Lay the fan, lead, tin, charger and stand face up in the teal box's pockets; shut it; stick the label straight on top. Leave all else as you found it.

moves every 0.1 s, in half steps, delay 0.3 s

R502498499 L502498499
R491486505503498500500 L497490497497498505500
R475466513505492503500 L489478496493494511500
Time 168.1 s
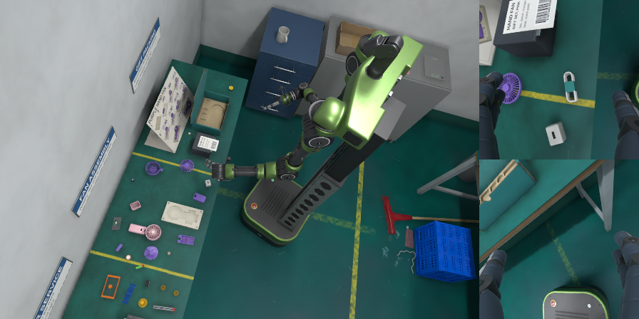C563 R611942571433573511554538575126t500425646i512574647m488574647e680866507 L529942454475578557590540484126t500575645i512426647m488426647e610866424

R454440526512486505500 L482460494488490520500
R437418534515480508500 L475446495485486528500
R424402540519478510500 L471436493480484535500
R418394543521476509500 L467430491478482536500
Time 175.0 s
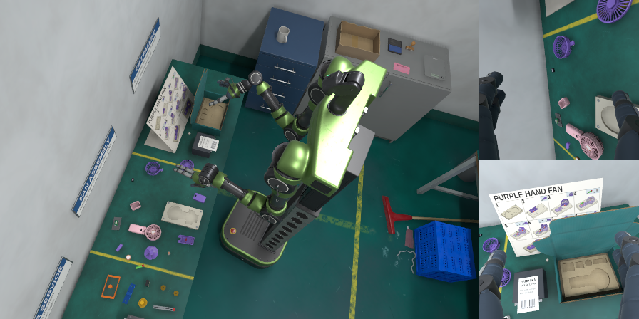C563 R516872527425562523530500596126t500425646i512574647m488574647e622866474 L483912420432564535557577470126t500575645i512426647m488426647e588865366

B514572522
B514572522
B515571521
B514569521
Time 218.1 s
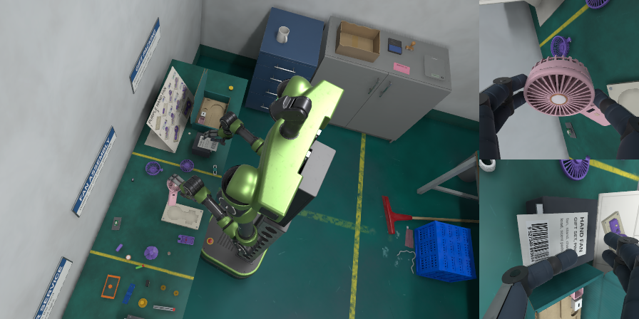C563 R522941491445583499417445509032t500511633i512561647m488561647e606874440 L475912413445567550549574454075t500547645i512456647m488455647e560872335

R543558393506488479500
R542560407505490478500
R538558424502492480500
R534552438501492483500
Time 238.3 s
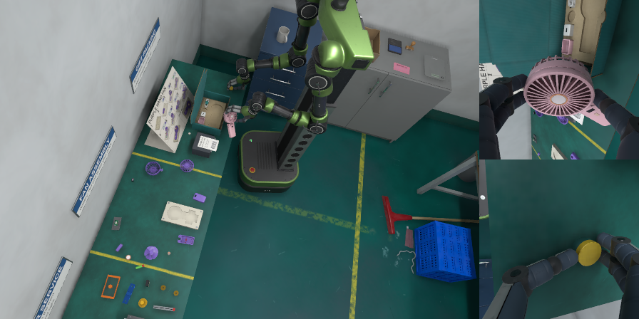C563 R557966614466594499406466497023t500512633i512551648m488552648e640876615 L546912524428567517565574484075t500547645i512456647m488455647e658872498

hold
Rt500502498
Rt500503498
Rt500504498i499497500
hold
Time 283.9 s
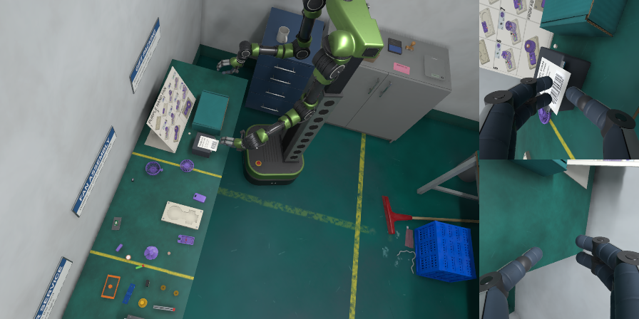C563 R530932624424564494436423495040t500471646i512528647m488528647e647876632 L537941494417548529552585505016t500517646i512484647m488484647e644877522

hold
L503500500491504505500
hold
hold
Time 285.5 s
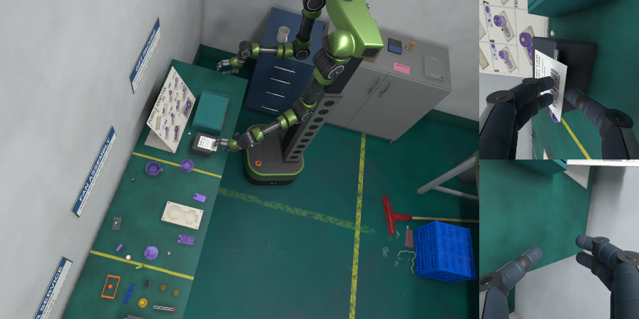C563 R530932624424564494436423495040t500471646i512528647m488528647e647876632 L528948493414547520545588490012t500515645i512486647m488486647e641877520

hold
hold
hold
L502498499
L503498497
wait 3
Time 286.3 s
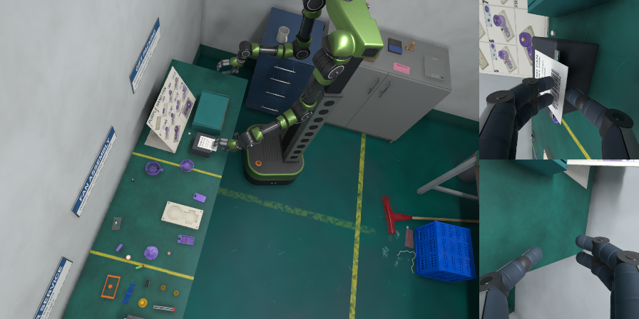C563 R530932624424564494436423495040t500471646i512528647m488528647e647876632 L528948493414547519545588490012t500515645i512486647m488486647e640877520

Lt500496500i500504500m500504500
L500496500t500495500i500505500m500505500
Lt500495500i500505500m500505500
Lt500495500i500505500m500505500
L503496500t500495500i500505500m500505500
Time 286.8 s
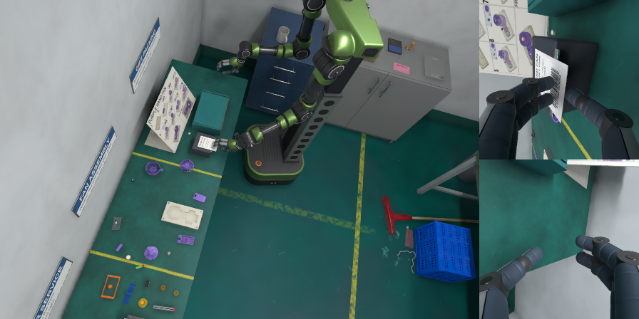C563 R530932624424564494436423495040t500471646i512528647m488528647e647876632 L528948493414547519545588490008t500513645i512488647m488488647e640877520

Lt500499499i500501499m500502499
Lt500496498i500503498m500503498
Lt500493496i500506497m500506497
Lt500492496
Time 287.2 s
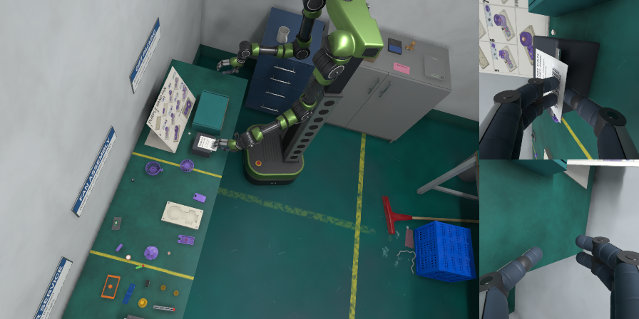C563 R530932624424564494436423495040t500471646i512528647m488528647e647876632 L528947492414547519545588490000t500509646i512492647m488492647e641877520

Li500507497m500507497
L503500500
hold
hold
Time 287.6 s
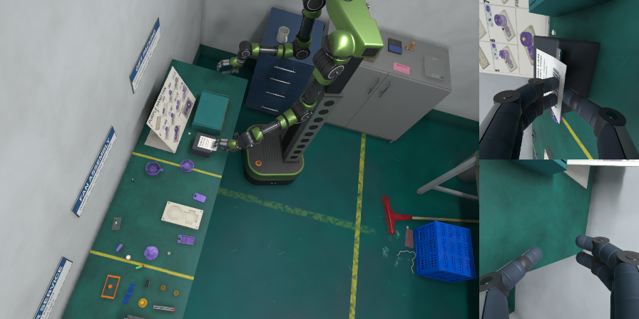C563 R530932624424564494436423495040t500471646i512528647m488528647e647876632 L528947493414547519545589490000t500507645i512492646m488492647e640877520

hold
R493502482496494495500t500506500i500495500m500495500 L503494500
R483504464494486490500 L503486500
R471508444490476485500t500506500i500495500m500495500 L504476499501500507500
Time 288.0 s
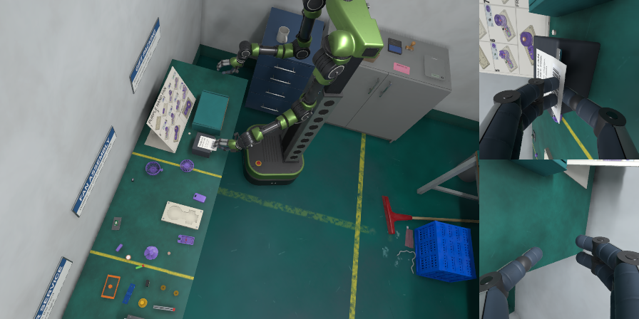C563 R530932624424564494436423495040t500471646i512528647m488528647e647876632 L528947493414546519545589490000t500507645i512492646m488492646e640877520

R465510430489470481500t500506500i500495500m500495500 L506466500503500516500
R460512421486466478500t500506500i500495500m500495500 L510454499506500526500
R459510417485464476500t500506500i500495500m500495500 L512442498508500535500
R459508414484462474500t500506500i500495500m500495500 L510430497508500538500
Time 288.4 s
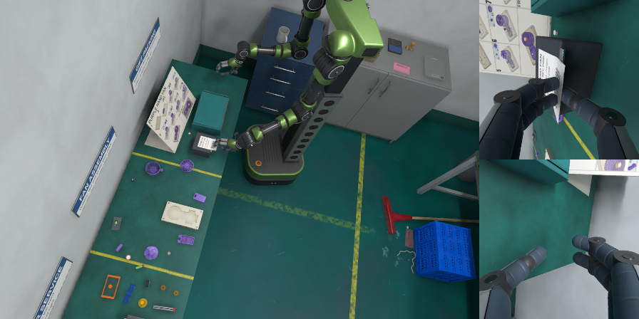C563 R527933618428568487433427492029t500477646i512523647m488523647e640877632 L527945493413545520544589490000t500507644i512493646m488493646e642877521

R459508414484462474500t500506500i500495500m500495500 L510428502508500535500
R461506413485462473500t500505500i500495500m500495500 L506442529505498525500
R461504413485462473500i500495500m500495500 L502464561500496513500
R465502415485464473500i500499500m500499500 L497480599498496504500
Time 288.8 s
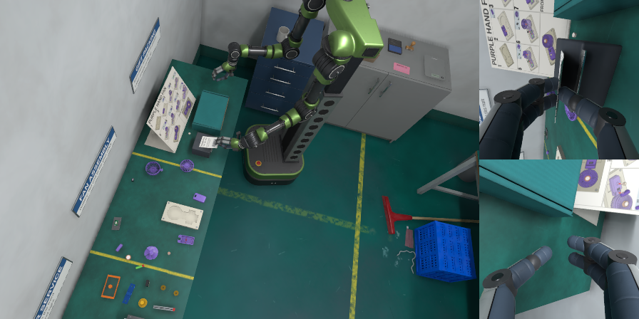C563 R521935604441574468426435484015t500485646i512517647m488517647e624876630 L529936492407529521528596494000t500506644i512493646m488493646e647877524

R467498418487466475500t500505498i500497499m500497499 L498488625498496501500
R473496421488468476500t500501500i500497500m500497500 L498490640500496500500
R476494428489470478500t500503499i500497499m500497499 L496490647
R481492437490474482500t500505497i500495498m500495498 L495492650t500495499m500507497
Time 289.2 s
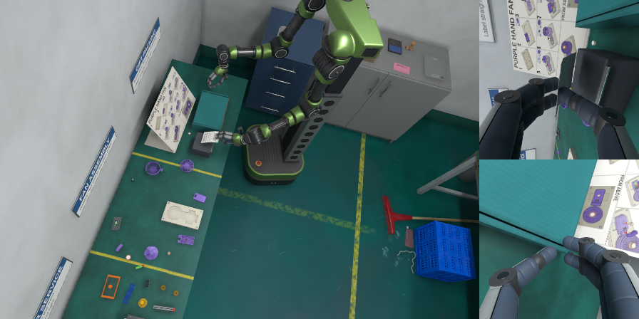C563 R515937590460579453421444474007t500489646i512513647m488513647e606872626 L528930502405522519522597495000t500506644i512493646m488493646e655876526

R486492446493478485500t500498500i500499500m500499500 L495494650501502504500
R492494465494484490500i500501501m500501501 L498496650502502506500
R496496480t500496502 L498500650
L502516645
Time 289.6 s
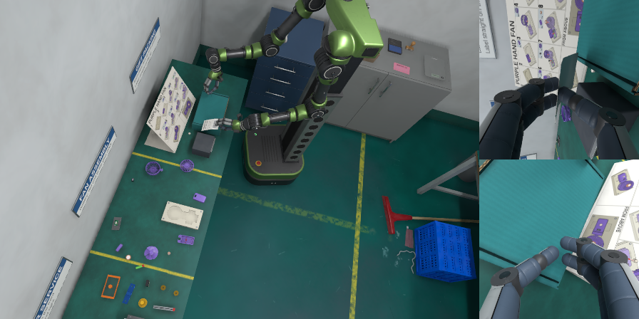C563 R511936579477579443420451464000t500493643i512508645m488508645e592866622 L527929524404523518522597495000t500506644i512493646m488493646e660875522

L503534634
L506548594499500490500
L508550556496500477500
L509540524496500470500
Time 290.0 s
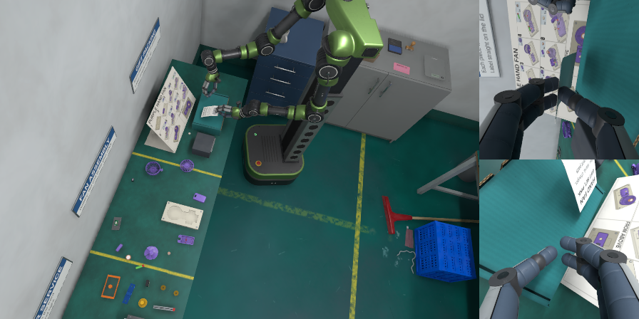C563 R510936575484579440421454461004t500489645i512510646m488510647e588864621 L527931547404520518520598495000t500506645i512493646m488493646e656876517

L509530508494500468500
L508518501495500473500
L507510499498500478500
L504506499498500486500
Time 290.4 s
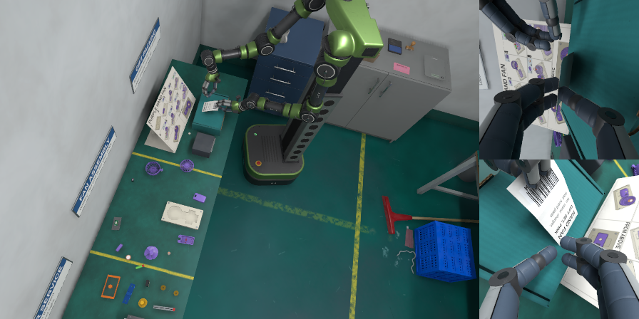C563 R510936575484579440421454461004t500489645i512510646m488510647e588864621 L528938557406531517530595494000t500506645i512493646m488493646e650876518

L503502500
hold
hold
hold
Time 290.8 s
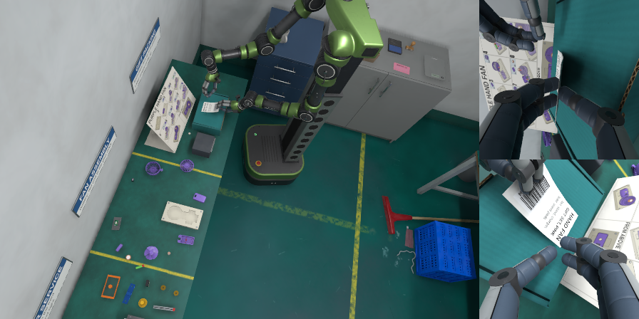C563 R510936575484579440421454461004t500489645i512510646m488510647e588864621 L528940557410541517541591492000t500506645i512493646m488493646e648876519

L502498493500502500500
R502500496 L503500487499504498500
R499508474 L503502487498504491500
R496516449500502503500 L502506493497502484500
